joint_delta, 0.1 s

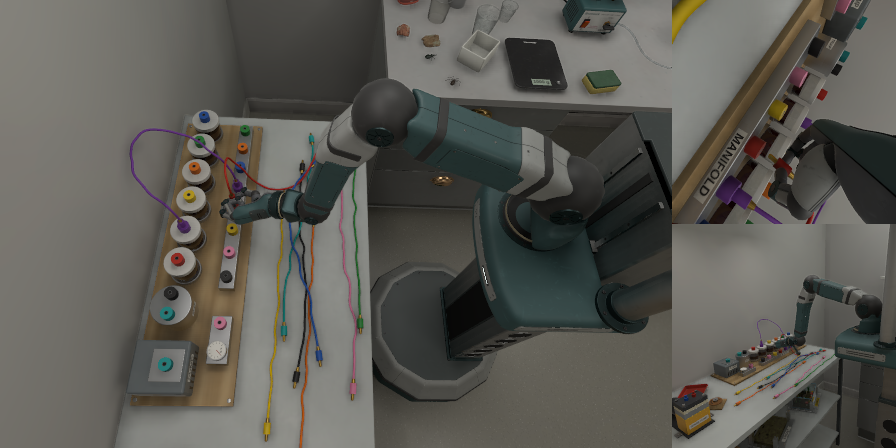R joints 11 67 103 -63 -81, 691 -151 91, 62 -72 -31, 75 66 -4, 1, tips 19 36 106, 18 60 108, 7 45 62. Torso joints 784. Base. Camera 477 358 994, -5 -44 -90, -100 -1 6

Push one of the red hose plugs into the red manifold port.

R500502499500500499t501506497i501494497m500500500 B500500500
